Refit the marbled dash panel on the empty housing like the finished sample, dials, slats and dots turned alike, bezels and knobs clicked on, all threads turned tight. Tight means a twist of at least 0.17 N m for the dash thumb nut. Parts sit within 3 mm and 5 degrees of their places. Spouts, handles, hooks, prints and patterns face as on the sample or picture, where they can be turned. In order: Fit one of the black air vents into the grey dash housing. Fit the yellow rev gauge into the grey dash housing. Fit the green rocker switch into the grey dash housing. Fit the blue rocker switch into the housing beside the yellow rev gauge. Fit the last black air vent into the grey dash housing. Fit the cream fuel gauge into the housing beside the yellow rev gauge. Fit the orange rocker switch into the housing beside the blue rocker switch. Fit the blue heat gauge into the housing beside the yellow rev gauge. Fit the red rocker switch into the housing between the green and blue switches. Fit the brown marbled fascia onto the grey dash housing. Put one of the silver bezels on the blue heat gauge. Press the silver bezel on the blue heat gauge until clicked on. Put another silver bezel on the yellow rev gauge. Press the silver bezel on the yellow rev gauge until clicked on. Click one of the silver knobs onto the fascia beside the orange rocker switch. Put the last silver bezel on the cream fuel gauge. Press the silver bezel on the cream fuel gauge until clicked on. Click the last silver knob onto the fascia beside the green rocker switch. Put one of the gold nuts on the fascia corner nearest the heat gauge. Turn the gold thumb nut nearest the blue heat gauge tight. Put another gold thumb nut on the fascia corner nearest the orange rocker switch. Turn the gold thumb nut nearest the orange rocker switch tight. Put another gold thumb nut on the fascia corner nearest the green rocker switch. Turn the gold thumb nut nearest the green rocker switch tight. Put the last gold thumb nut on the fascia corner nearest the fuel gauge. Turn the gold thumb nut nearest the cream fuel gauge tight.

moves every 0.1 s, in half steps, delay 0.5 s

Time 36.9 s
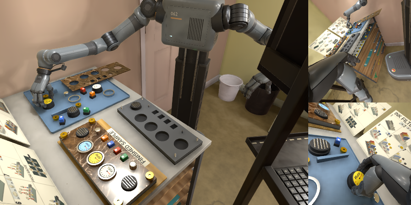C536 R368653457500600500473500404045t517515623i526576624m506576625r487540566e439605539 L625632452500600500600500508096t517513622i529394623m506393625r482393621e656592537

R502466500r500500497
R513452497500498500500
R528448492500492500500r500501498
R557456482500484500500
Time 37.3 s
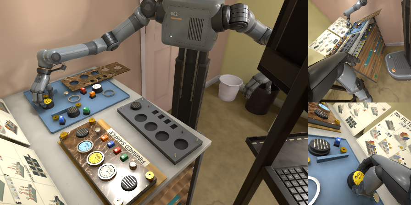C536 R368653457500600500473500404043t516517623i526575625m506576625r487540562e439605539 L625632452500600500600500508096t517513622i529394623m506393625r482393621e656592537

R585472476500476498500
R605488470500470498500r500501499
R614496466500468500500
R620500465500468500500
